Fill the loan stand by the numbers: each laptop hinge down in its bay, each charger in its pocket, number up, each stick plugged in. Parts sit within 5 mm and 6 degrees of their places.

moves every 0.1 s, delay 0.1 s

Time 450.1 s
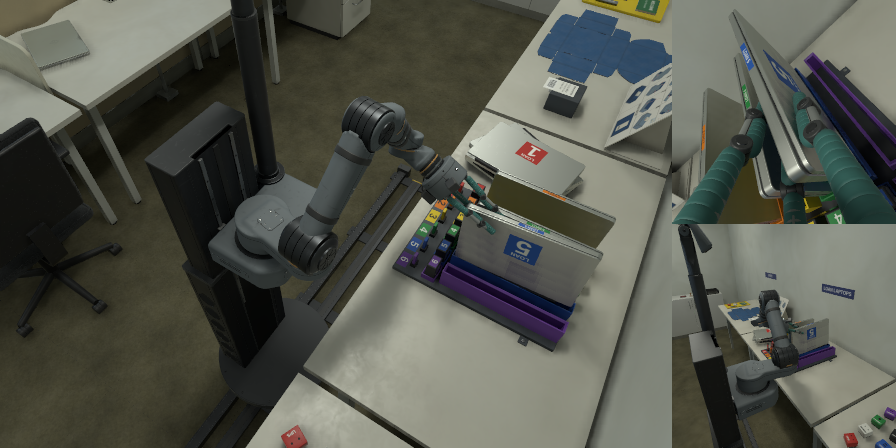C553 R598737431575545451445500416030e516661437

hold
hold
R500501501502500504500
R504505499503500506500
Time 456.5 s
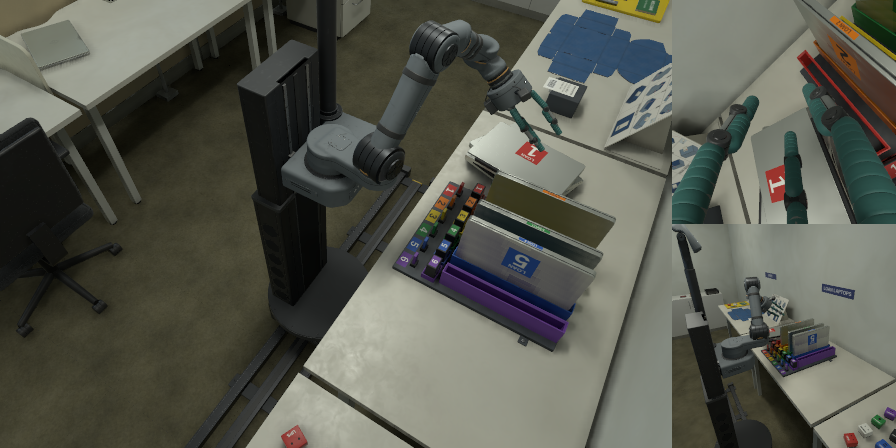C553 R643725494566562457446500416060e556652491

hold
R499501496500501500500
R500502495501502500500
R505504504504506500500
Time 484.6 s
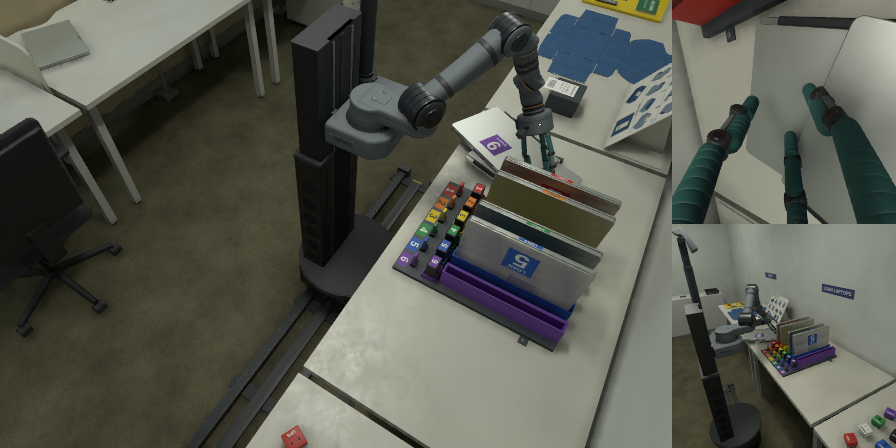C553 R667780518528580448405530494060e614673541

R492481511497502499500
R484486521493502497500
R476492535489502496500
R471497543487503495500
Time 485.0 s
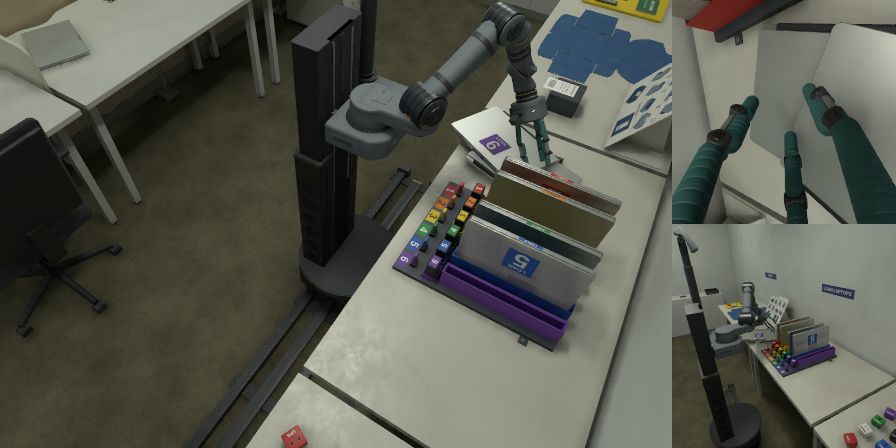C553 R660774527530574440406533494060e610671552

R469499544487503495500
R469499544487503495500e487523558
R468499545486503495500e484526558
R468499545486503495500
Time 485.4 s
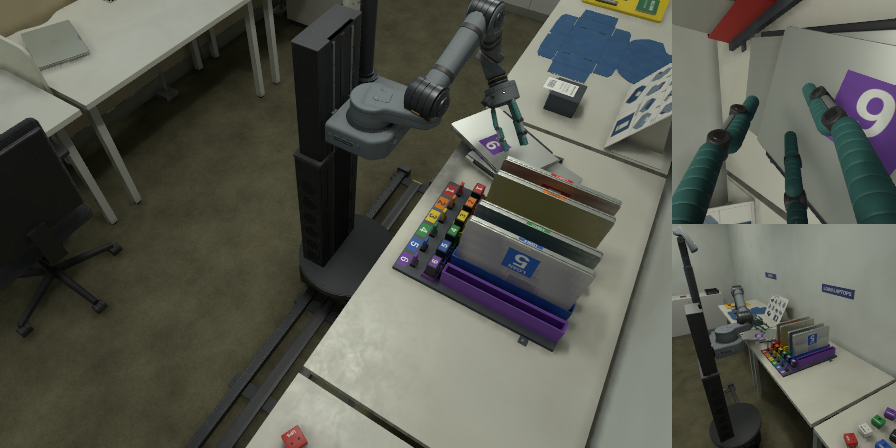C553 R647773547532558425408539490060e604680577

R469499544487503495500
R469499545487504494500
R469500545487504494500
R469501544487503495500
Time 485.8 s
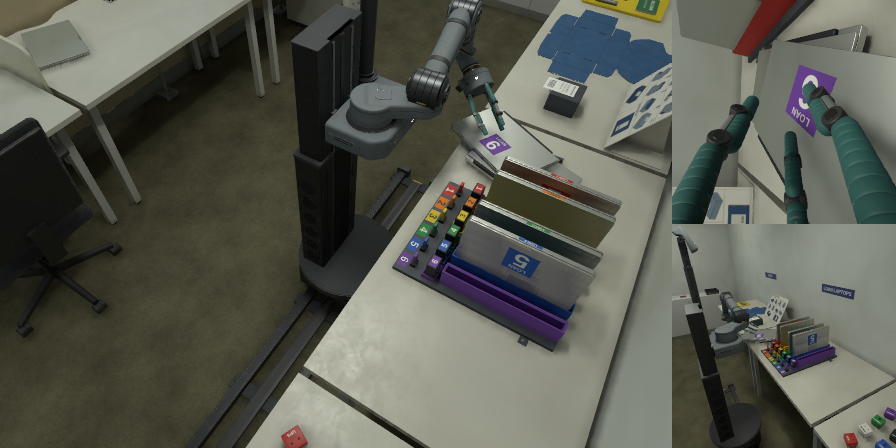C553 R633773566532539414411544487060e596694602

R469502545486502495500
R468503545486502495500
R469504545487503494500
R471504542488502495500
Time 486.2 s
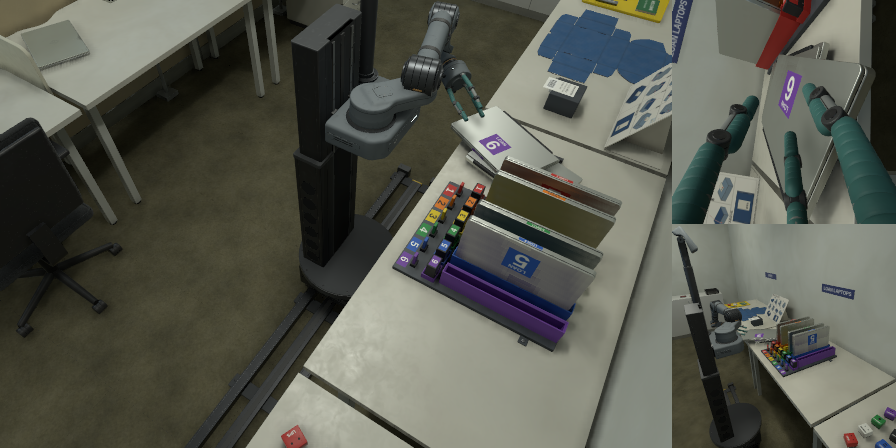C553 R618774588530516406415548481060e586712623

R476504532491501496500
R484503521494501497500
R493501510
R498500503499500500500
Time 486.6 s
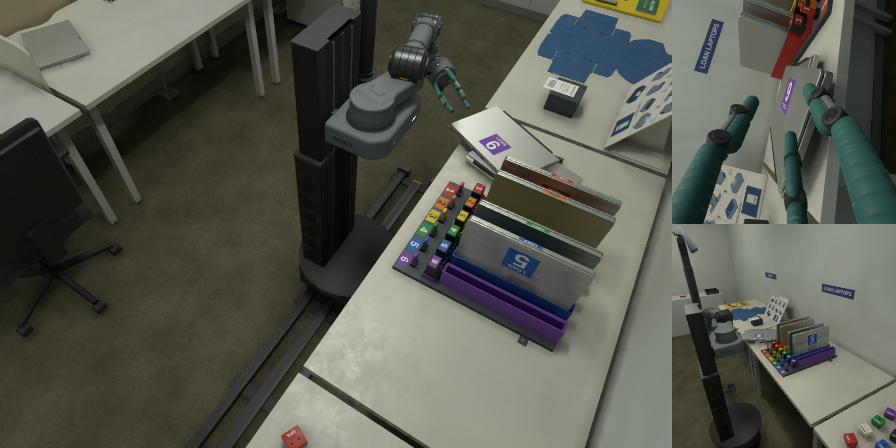C553 R612775596529507405416550478060e578723633

hold
hold
R501511501
R502523501
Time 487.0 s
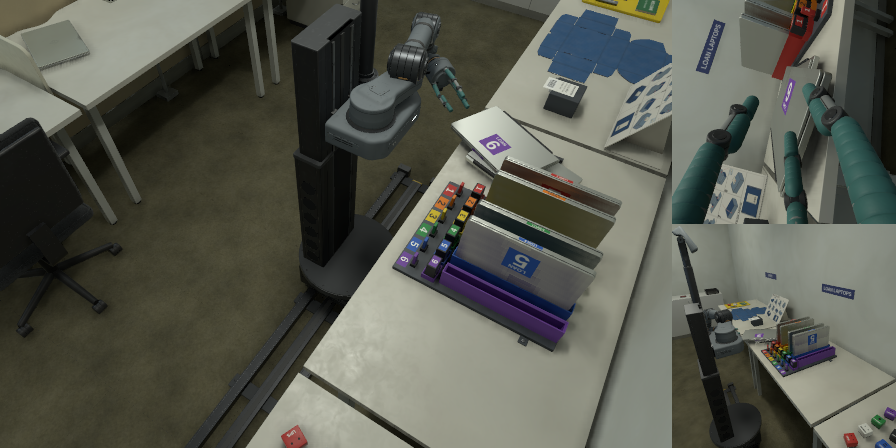C553 R612777596529507405416549478060e578726633

R503531499499500500500
R504533496
R507522484500499500500
R511510472
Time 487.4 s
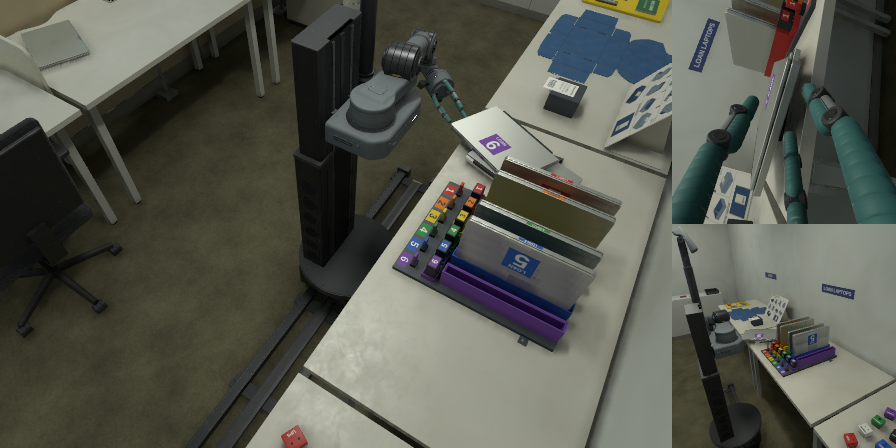C553 R614789592529505405416549477060e578739630

R513503462
R512500460e521484479
R511499461
R511499462
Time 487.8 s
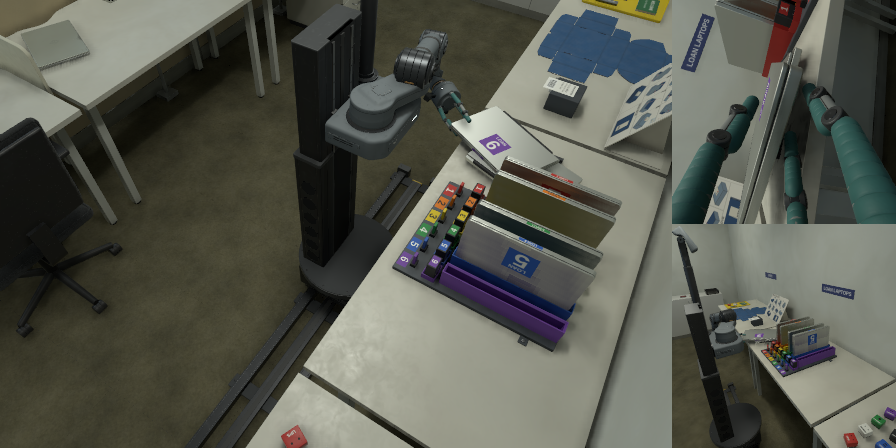C553 R619790577530506405416549477060e587733622

R510499469
R507499479
R503499491
R501500497
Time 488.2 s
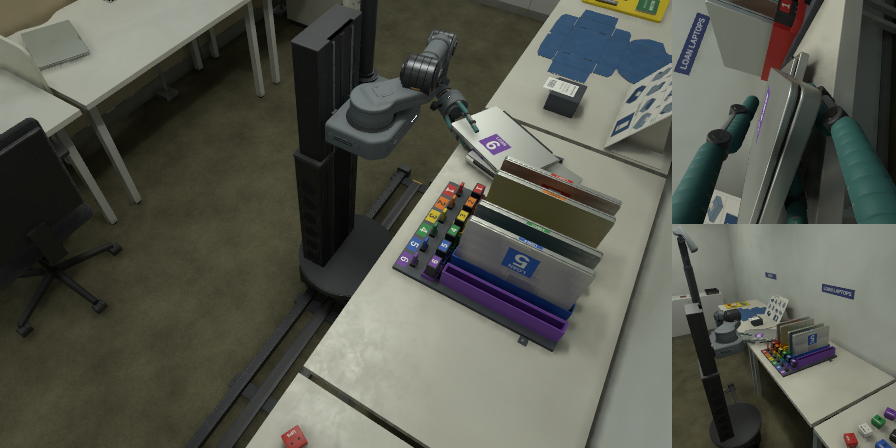C553 R622789567529506405416549477060e591730617

hold
R500500500
R500500500500500500460
R500500500500500500460
R500500500500500500460
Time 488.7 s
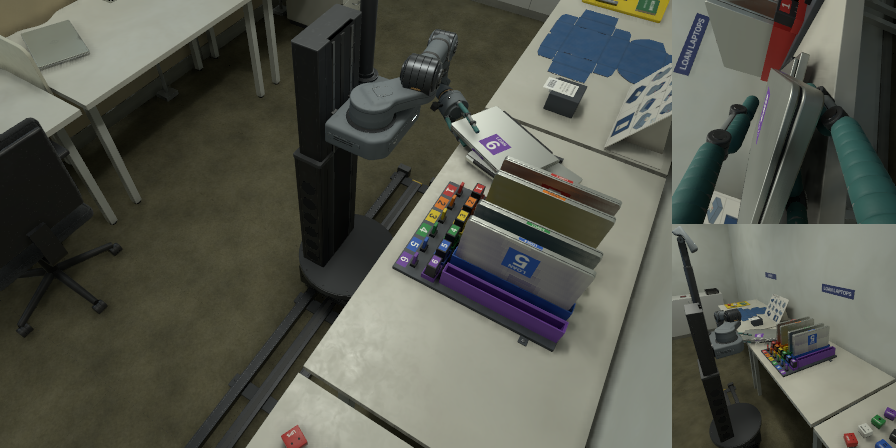C553 R622789566529506405416549477057e591730617

R500500500500500500460
R500500500500500500460
R500500500500500500462
hold
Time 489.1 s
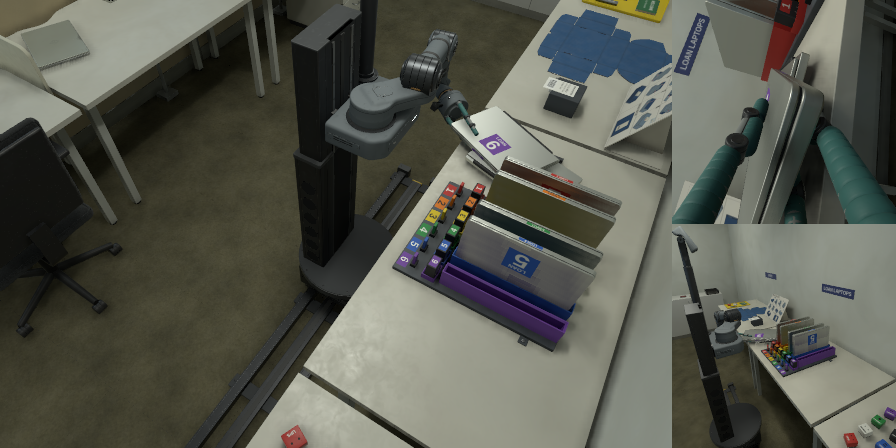C553 R622789566530505405416549476035e591731617

hold
hold
hold
R500501502
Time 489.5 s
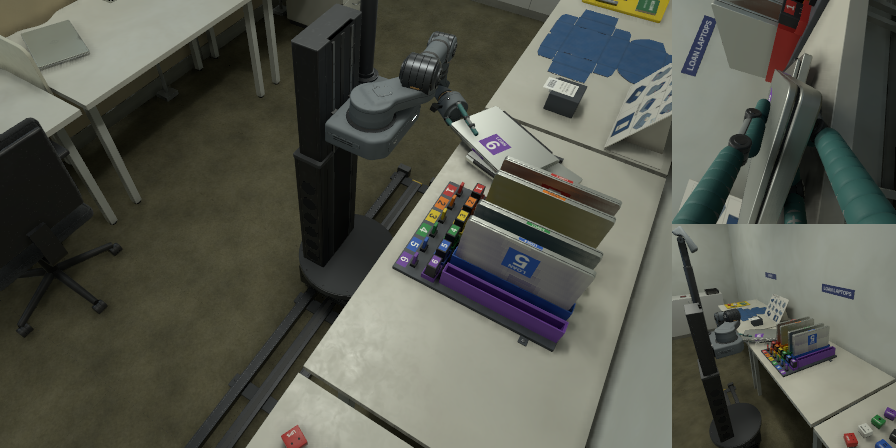C553 R622789566530502405417550475032e591733617

R500499502504500502500
R501497502504500501500
R501497502
R501498502503500501500
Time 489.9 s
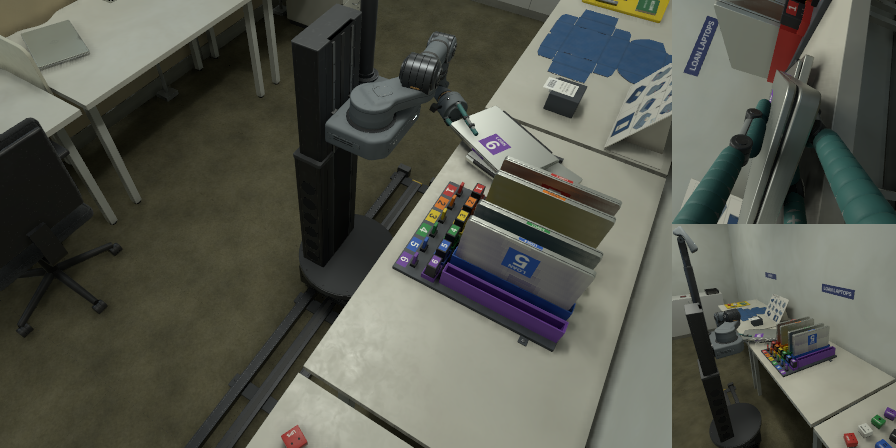C553 R622788566530502405417549475031e591732617

hold
hold
R501489500501499500500
R503477499500499501500
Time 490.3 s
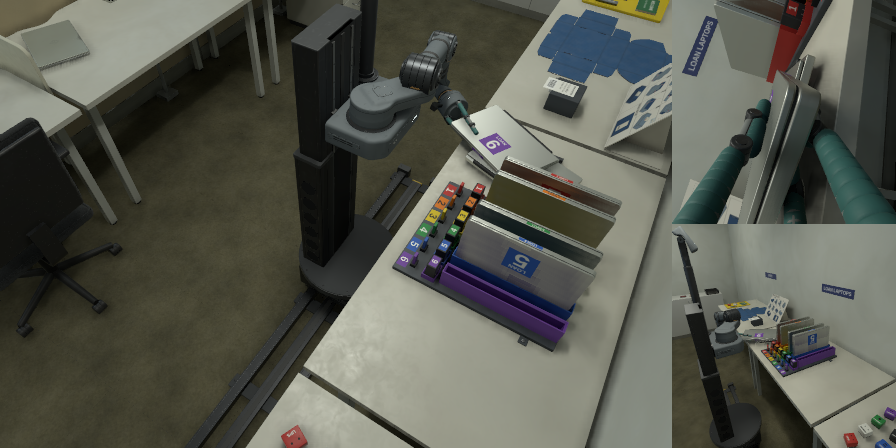C553 R622788566530502405417549475031e591729617

R508463495498497503500
R512452490495495504500
R515446488494495504500
R516444486493495504500
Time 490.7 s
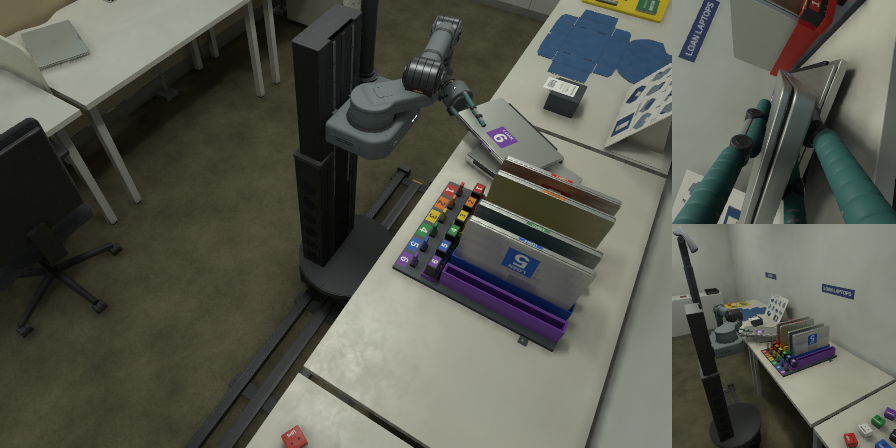C553 R627772564536508407413538469030e593708614

R518445486494495505500
R518446487494494505500
R519446487494494505500
R519447487493494505500
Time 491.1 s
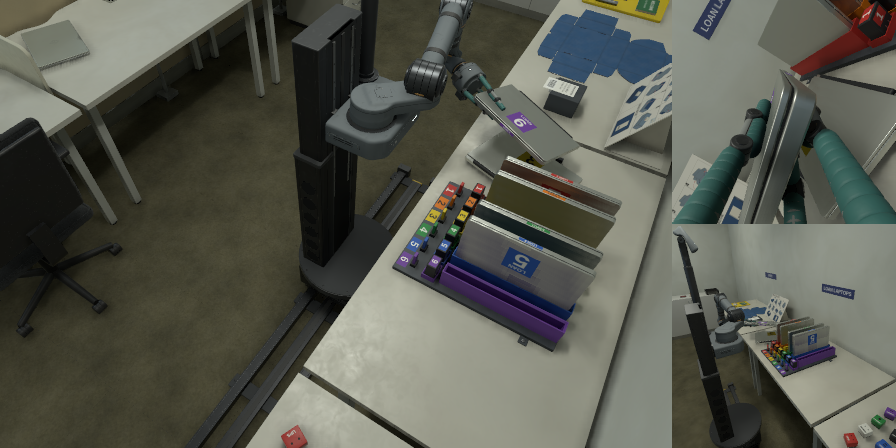C553 R636750558544511411412521458030e594684604

R519448487493494505500
R520448487493494505500
R521448487493494505500
R521448487493493505500
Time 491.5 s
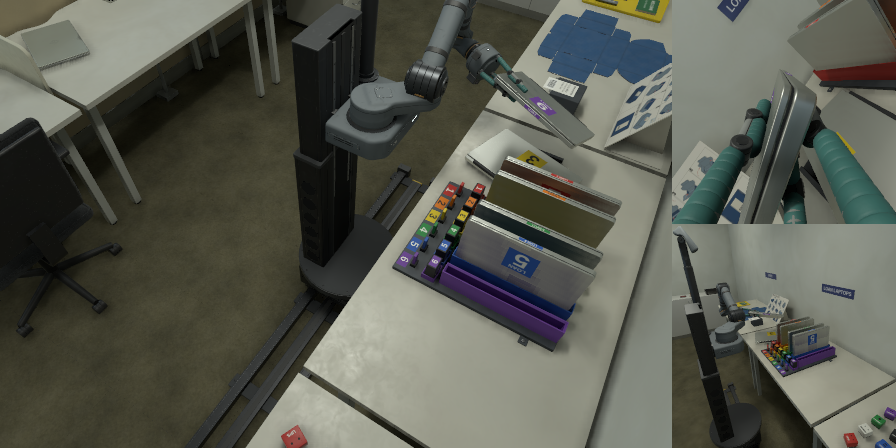C553 R646726552553514416415501447030e592664589

R522450488493492506500
R523450488492492506500
R525450487491493506500
R526451487491492506500
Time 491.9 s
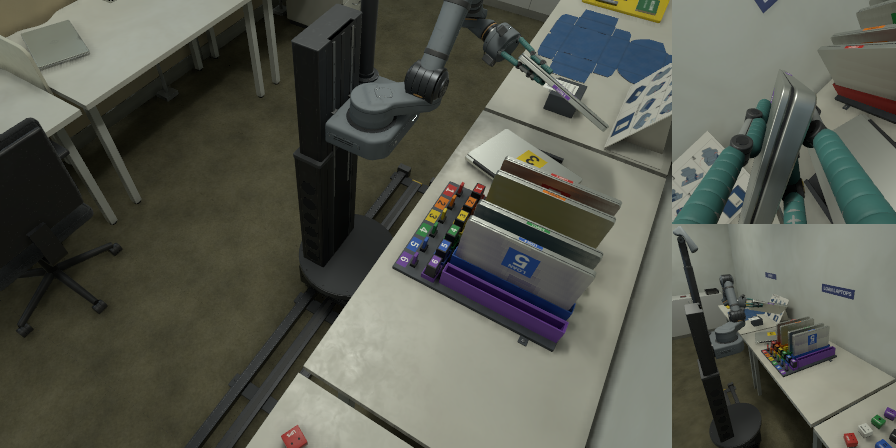C553 R655709547559517421423483439030e588651572

R528452487491490506500
R528453487490490506500
R528456486489491507500
R530460488488490507500
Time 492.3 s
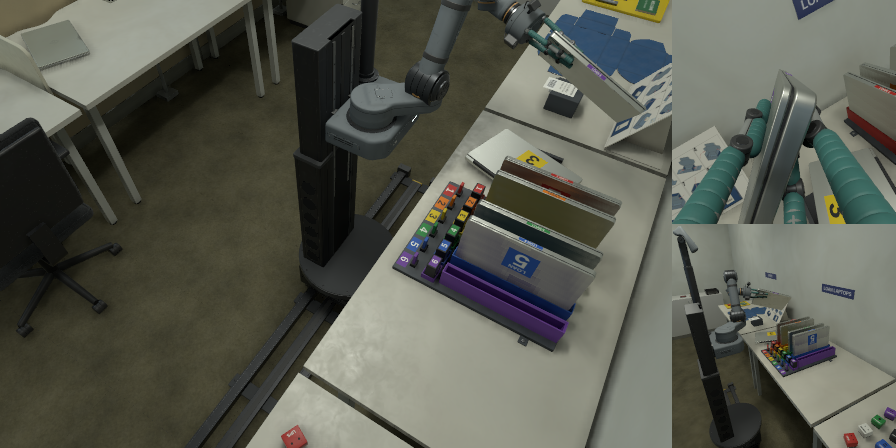C553 R667690540566520427437462432030e582645557

R531463489488490506500
R531467489488490506500
R531472489488490506500
R532476490487490506500
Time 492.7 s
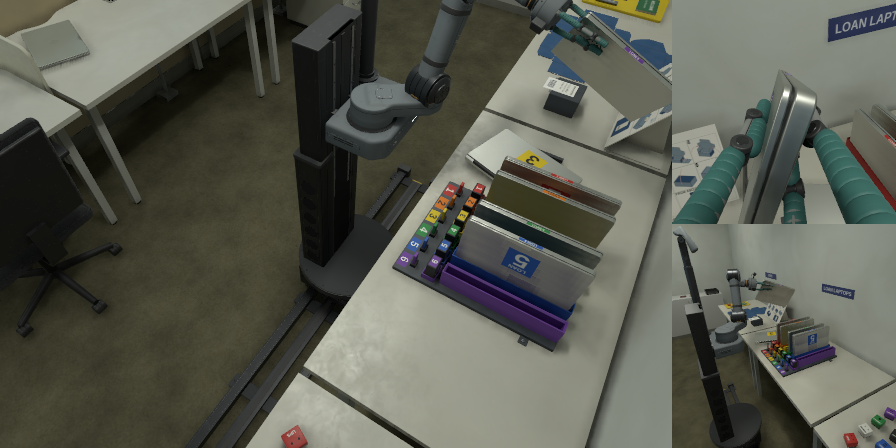C553 R681677535572522434456441432030e582644549

R532480490486489506500
R532483491487489506500
R531485491487490505500
R530487492487491505500
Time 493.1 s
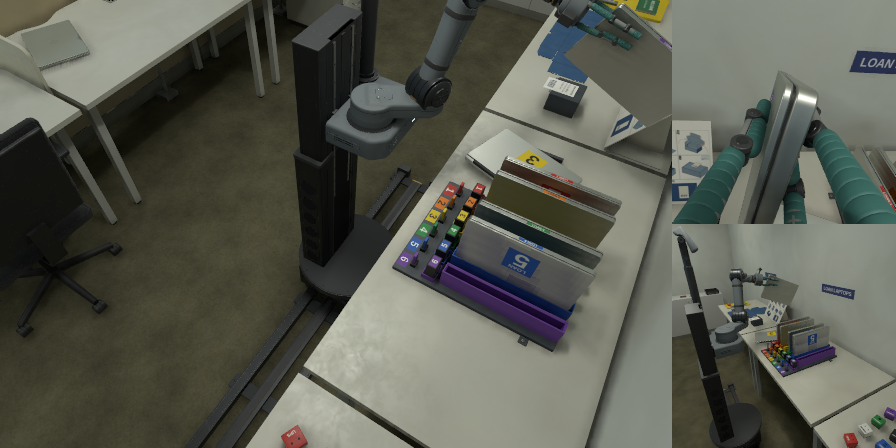C553 R695670530578522442476425439030e586645545

R524490494489492504500
R517492497492494502500
R507494500495497499500
hold
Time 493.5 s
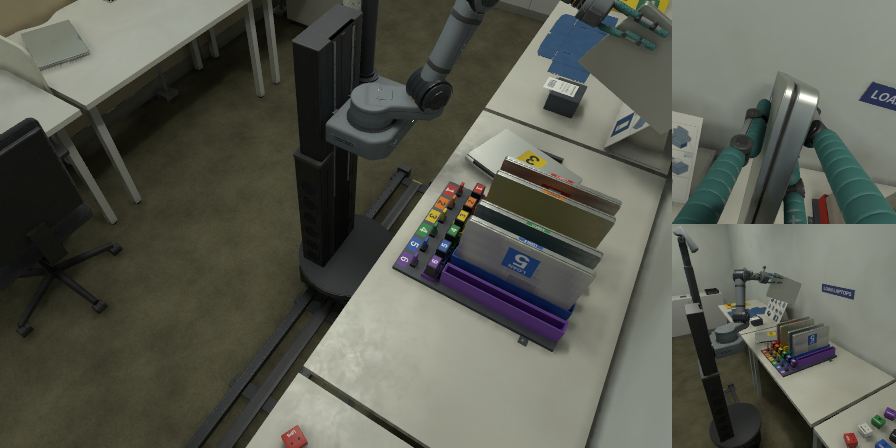C553 R705668526582522447489415448030e590646543

R499495503
hold
hold
R498495501 B500496500
